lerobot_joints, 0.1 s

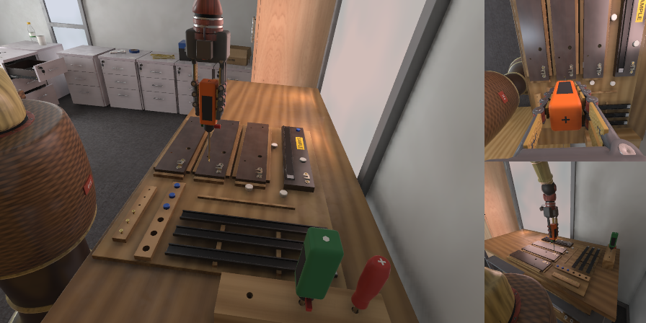R joints -2 6 27 103 -1 44 109, 534 11 229, 0 -1 -100, 96 -28 0, 41. Torso joints 278. Base. Camera 494 -615 487, 18 81 -55, 98 -17 6
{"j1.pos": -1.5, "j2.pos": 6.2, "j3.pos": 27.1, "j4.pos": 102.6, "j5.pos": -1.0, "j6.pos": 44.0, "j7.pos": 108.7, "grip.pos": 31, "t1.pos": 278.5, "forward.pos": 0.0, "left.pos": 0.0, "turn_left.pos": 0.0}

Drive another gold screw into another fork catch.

{"j1.pos": -3.5, "j2.pos": 10.5, "j3.pos": 26.9, "j4.pos": 98.3, "j5.pos": -0.6, "j6.pos": 43.7, "j7.pos": 110.4, "grip.pos": 15, "t1.pos": 278.5, "forward.pos": 0.0, "left.pos": 0.0, "turn_left.pos": 0.0}
